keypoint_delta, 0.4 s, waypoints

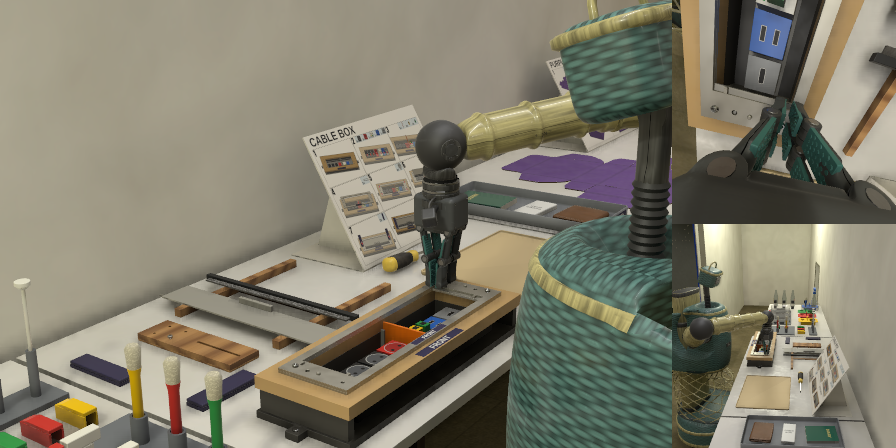R 172 604 1603, 1 100 -1, -78 1 62, 8. Base. Camera 698, -1 30 95, 100 2 0

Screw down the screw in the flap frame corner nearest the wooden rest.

R505495498515501512485501489 B500500500
